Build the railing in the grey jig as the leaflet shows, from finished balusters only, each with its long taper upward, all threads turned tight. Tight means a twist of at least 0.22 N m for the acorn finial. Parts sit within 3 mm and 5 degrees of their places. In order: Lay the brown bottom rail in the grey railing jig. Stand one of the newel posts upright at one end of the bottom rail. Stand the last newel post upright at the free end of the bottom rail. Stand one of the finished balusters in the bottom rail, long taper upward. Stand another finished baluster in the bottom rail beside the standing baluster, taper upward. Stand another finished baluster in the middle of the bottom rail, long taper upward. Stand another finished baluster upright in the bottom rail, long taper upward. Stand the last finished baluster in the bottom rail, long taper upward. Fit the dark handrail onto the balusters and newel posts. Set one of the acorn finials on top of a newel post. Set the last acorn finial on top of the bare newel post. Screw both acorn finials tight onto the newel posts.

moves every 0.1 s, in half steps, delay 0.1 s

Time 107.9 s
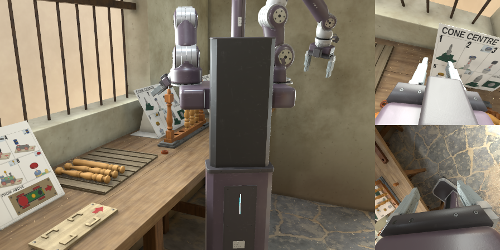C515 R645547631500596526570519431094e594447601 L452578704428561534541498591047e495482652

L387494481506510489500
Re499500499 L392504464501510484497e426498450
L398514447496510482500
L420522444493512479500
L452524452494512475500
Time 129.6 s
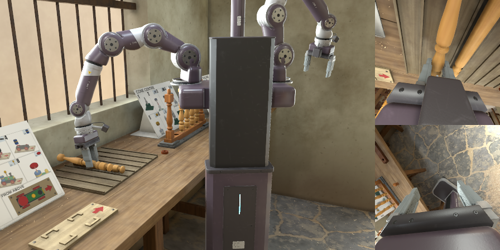C515 R645547630500596526570519431094e595446601 L403626567514599494534501594029e427508579

L531444611509486517500
L538440604506488517500
L542440597504492518500
L545440594504494518500
L546440593504498518500
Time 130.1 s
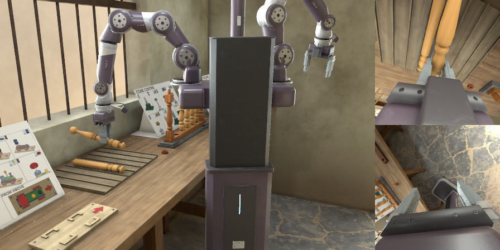C515 R644547631500596526570519431094e595446601 L412610596496600500523501597029e436487596

L545442594506502520500
L543444599509504520500
L545442606513506518500
L548442611519510518500
L552444616521512518500
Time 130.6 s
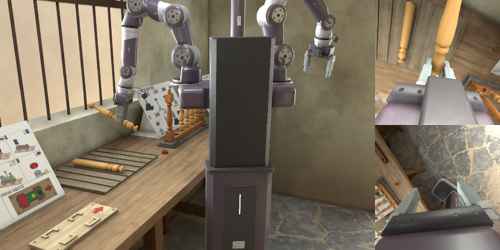C515 R644547631500596526570519431094e594446601 L424595621478597506524499597029e455472612

L556448617524514518500
L557448621528518517500
L560448618530518515500
L562446617530518515500
L552444607527514521500
